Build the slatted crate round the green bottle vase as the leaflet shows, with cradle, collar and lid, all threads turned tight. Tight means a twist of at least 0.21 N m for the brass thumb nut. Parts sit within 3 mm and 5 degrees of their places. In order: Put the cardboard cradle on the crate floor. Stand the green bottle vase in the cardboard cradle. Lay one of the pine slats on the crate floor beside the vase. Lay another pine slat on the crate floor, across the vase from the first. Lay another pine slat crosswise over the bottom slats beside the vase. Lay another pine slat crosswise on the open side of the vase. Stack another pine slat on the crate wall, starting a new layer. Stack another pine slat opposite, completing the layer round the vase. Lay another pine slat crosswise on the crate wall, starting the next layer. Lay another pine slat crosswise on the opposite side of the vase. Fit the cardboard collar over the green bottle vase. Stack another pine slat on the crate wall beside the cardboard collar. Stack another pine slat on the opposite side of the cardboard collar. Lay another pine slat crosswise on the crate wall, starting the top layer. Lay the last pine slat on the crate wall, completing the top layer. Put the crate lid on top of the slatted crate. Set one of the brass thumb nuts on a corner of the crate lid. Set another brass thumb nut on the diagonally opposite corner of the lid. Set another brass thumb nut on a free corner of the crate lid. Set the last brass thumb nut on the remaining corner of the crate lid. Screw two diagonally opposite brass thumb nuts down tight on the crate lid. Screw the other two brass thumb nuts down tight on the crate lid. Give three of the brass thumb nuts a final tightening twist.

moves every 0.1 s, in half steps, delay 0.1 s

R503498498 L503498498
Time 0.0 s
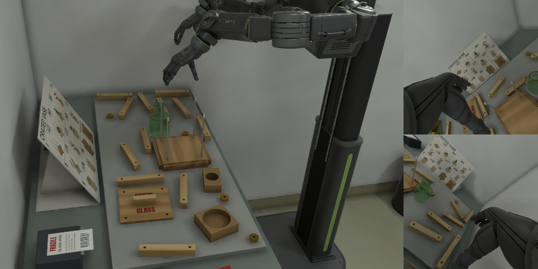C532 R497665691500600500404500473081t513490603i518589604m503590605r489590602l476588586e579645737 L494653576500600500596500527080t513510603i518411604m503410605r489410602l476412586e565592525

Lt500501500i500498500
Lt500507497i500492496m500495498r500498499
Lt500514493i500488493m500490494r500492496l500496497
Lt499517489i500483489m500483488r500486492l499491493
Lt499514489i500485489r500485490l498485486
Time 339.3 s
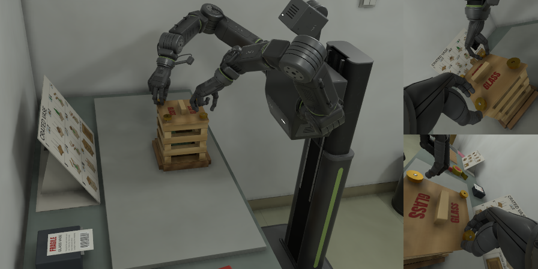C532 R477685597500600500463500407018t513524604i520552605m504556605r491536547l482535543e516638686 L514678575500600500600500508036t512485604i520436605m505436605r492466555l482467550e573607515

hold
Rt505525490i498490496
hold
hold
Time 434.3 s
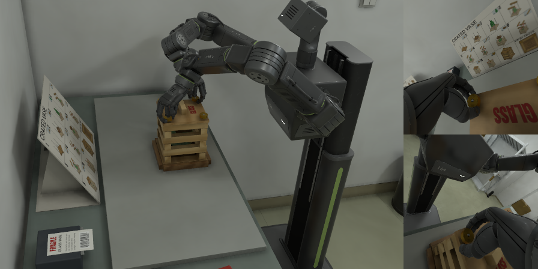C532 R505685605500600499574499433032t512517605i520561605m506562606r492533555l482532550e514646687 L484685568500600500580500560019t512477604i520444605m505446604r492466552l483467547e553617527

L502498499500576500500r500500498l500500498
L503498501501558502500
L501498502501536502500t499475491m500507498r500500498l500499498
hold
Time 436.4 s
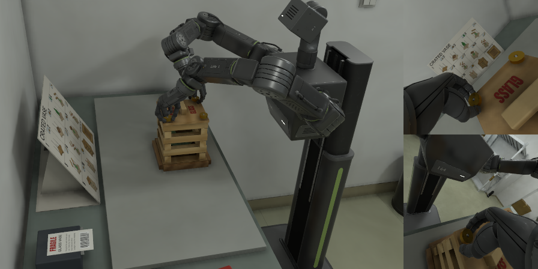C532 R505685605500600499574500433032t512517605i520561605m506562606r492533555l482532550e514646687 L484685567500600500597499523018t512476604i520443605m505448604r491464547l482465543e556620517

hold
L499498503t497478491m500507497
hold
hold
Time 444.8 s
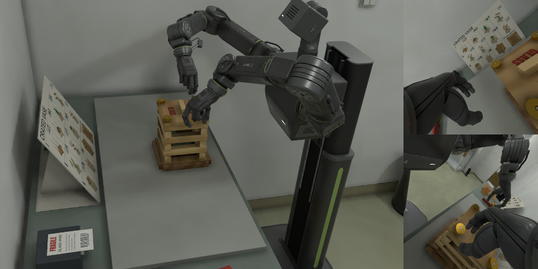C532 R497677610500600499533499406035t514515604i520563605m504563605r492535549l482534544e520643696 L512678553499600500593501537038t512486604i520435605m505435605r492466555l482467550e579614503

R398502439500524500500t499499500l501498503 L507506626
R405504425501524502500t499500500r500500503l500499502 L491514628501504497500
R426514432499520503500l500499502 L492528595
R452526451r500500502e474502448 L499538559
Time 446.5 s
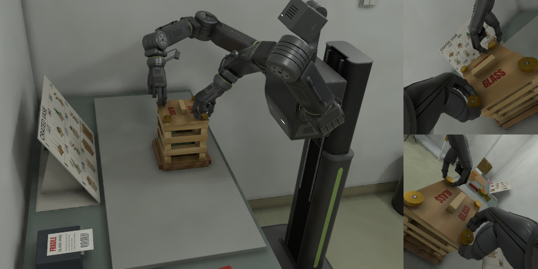C532 R476684597500600500516500401038t513514604i520564605m505564605r492534555l482532550e512644681 L513685575500600500594500534022t512478605i521444606m505444605r492466555l482467550e566609520

L503500498500526500500t502479492i498509496m500507496r500500497
L502500499500550500500t503476491i499512496m500510496e510522452
L502500499500570500500t502476491i499514496m499511496l500500498
L501498497500576500500r500500498l500500498
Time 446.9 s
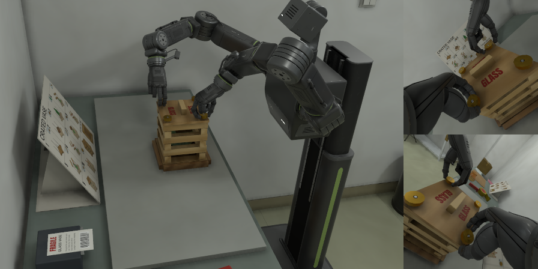C532 R476684598500600500516500401038t513514604i520564605m505564605r492534555l482532550e512644681 L514685575500600500598500520019t514476604i520445605m505444604r492466553l482466548e567612515

L501498497501558502500i498512497r500500498
Lt498476491r500500498l500500498
L502498499501516502500
Lt495476491i498512496m501508497r500500498l500499498
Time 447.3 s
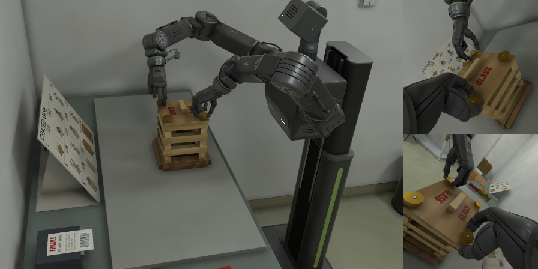C532 R476684597500600500516500401038t513514604i520564605m505564605r492534555l482532550e512644681 L513685575500600500600500491017t518476604i520445605m504446604r492466550l482466546e568616508

hold
Lt493477491r500499498l500499498
L502500499500502500500
L502500499500516500500
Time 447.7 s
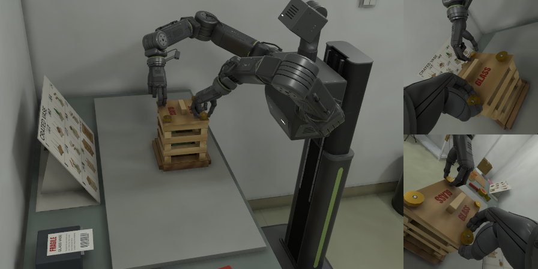C532 R476684597500600500516500401038t513514604i520564605m505564605r492534555l482532550e512644681 L513685575500600500599500489018t518476604i520445605m505446604r492466548l482465543e568616508

L500500500500528500500t492477490r500499499
L502498499500528500500
hold
L501498497t490477490r499499499
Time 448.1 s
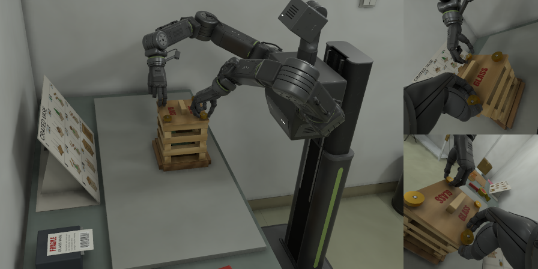C532 R476684597500600500516500401038t513514604i520564605m505564605r492534555l482532550e512644681 L513685575500600500597500477017t518475604i520445605m505446604r492465547l482465543e569618505

hold
hold
Lt488477490
L501500497500504500500
L501500497500518500500e503506491
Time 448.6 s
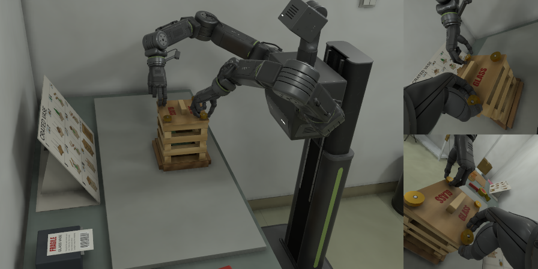C532 R476684597500600500516500401038t513514604i520564605m505564605r492534555l482532550e512644681 L513685576500600500597500476017t518476604i520445605m504446604r491464547l482465543e569619504

L501500497500530500500
L501498497500530500500
hold
hold
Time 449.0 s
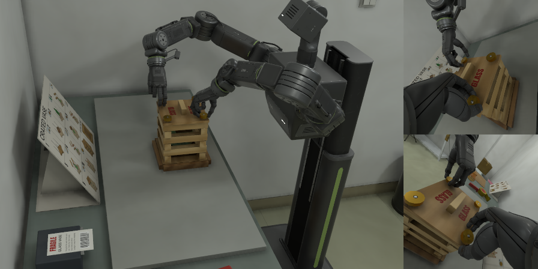C532 R476684598500600500516500401038t513514604i520564605m505564605r492534555l482532550e512644681 L513685576500600500593500464017t518475604i520446605m504445604r491464547l482465543e569620502

Lt487477490i499510496
hold
hold
L499500496500476500500i499508498
L499500496500456500500
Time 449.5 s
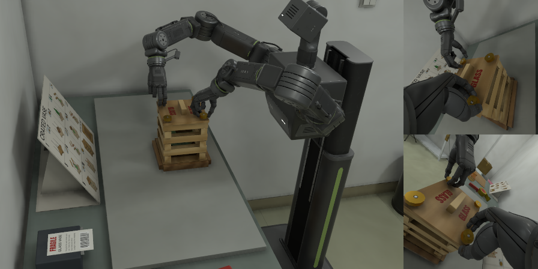C532 R476684598500600500516500401038t513514604i520564605m505564605r492534555l482532550e512644681 L514685576500600500593500465017t518475604i521447604m504445604r491464547l482465543e569620502

L499500496498456501500
hold
hold
Li498506498m501511496
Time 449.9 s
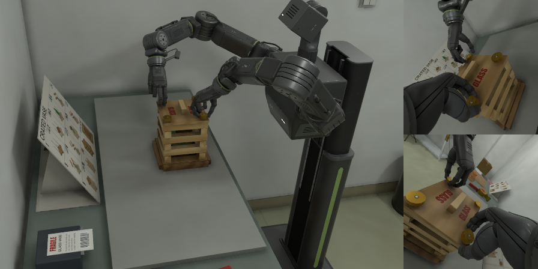C532 R476684598500600499516499401038t513514604i520564605m505564605r492534555l482532550e512644681 L514685576500600500598500483017t514475604i521448604m504444604r491464547l482465543e568617507

hold
hold
L501500497
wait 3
Lt495481493i498505498m500509497
Lt496492498i499502500m500504499
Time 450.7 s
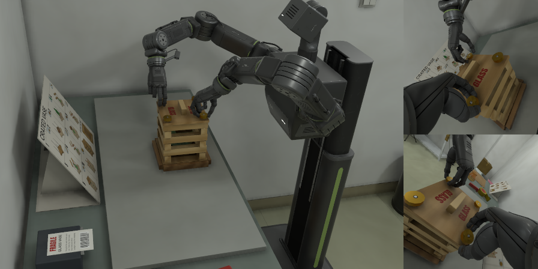C532 R476684598500600500516500401038t513514604i520564605m505564605r492534555l482532550e512644681 L514685576500600500599500483018t514476604i521447605m505443605r491464547l482465543e568616507

Lt500501500i500499500m500499500
hold
L502500496t499501500i500498500m500498500
Lt498501500i500498500m500498500
Lt498504500i500495500m500495500r500500501
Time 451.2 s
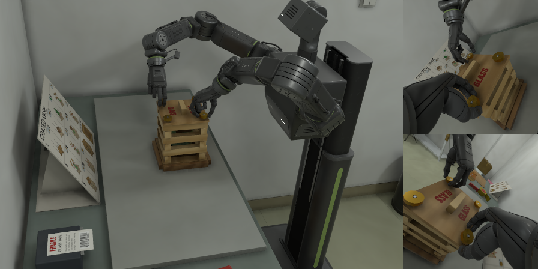C532 R476684597500600500516500401038t513514604i520564605m505564605r492534555l482532550e512644681 L513685576500600500599500483023t515479604i521445605m505441605r491464547l482465543e568617507

Lt497507499i500492500m500494500l501502502
Lt497507499i499493500m500497500r500502505l500502504
Lt499503500r500501503l500501503
Lr500501505l500500502
